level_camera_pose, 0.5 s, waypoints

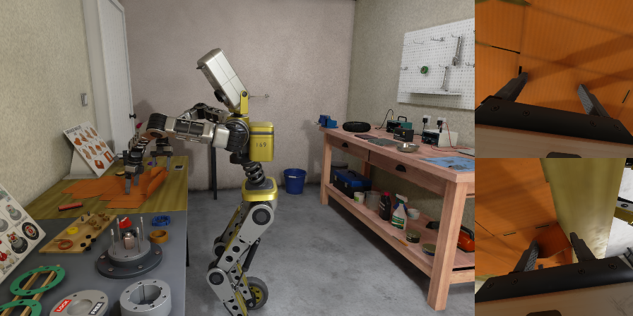R -409 455 1571, -1 91 -41, 100 0 -4, 62. L -515 498 1415, -19 98 1, 4 0 100, 99. Base. Camera 514, 0 24 97, 100 1 0
R398614643499591459600500496062 L371624604481598501504500600099 B500500500

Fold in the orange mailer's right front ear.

R400614631499591459600499496008 L372630603482598500504501600100
